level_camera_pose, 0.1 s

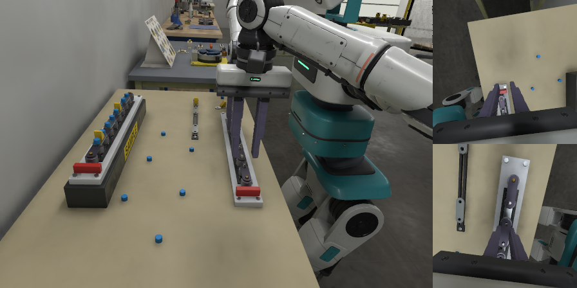R 84 437 983, 1 100 0, 100 -1 6, 22. L 73 292 538, 0 100 0, -100 0 -5, 29. Base. Camera 479, 2 46 89, 100 -5 0
R521609496501600500600499506022 L518573385500600500400500495029 B500500500

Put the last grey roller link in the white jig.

R521610496501600500600499505009
